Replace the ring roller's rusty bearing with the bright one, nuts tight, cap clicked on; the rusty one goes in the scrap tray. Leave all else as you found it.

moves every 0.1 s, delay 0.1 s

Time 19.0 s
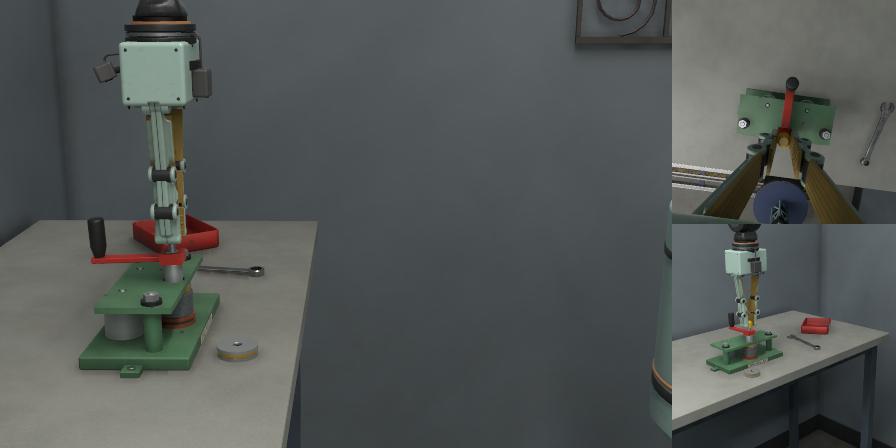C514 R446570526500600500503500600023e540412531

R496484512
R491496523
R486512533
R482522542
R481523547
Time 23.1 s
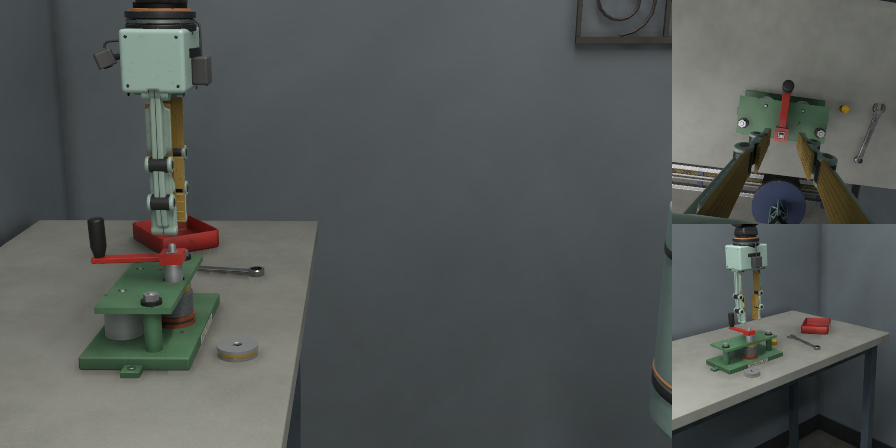C514 R446571526500600501503499600052e538414530

R500518500
R499514500
R500506500
hold
R500500500
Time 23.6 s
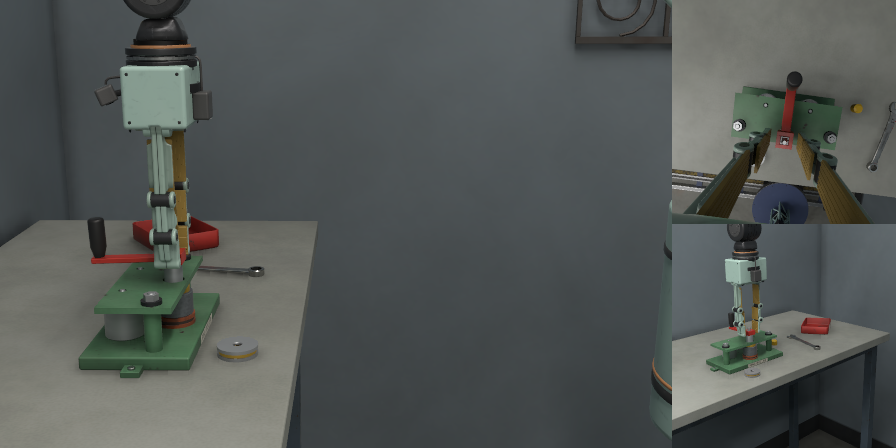C514 R446579526500600500503500600052e535417531

R500500500500500500466
hold
hold
hold
hold
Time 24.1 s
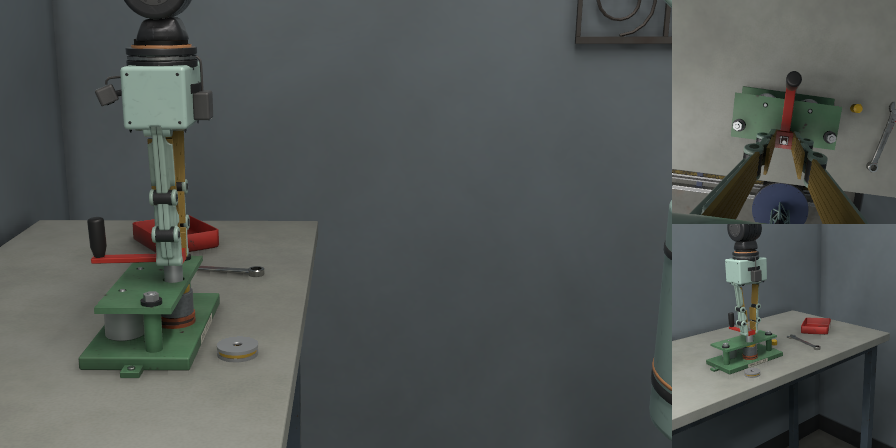C514 R446579526500600500503500600030e535417531

hold
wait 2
R500493500
R500485500
R499475500
R498472499
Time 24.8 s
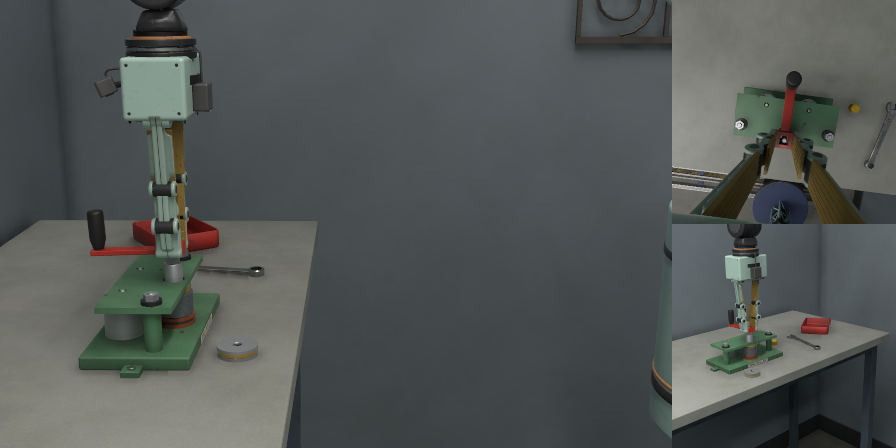C514 R446573526500600500503500600030e538414531

R493475493
R485482487
R477498481
R472514477
R467524472
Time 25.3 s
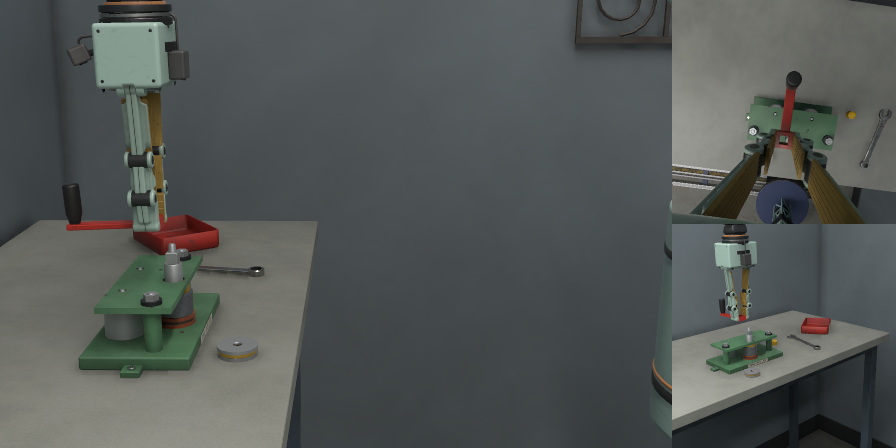C514 R437568519502600500503500600030e534419527

R465526471
R464526470
R465527470
R465527470
R466529471
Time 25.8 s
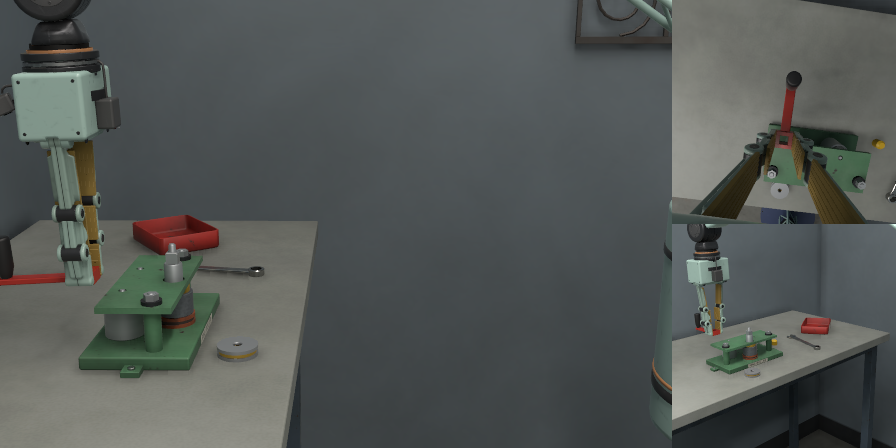C514 R418582503503600501503499600030e518441517

R470535475
R476541481
R485540488
R494533494
R498521499
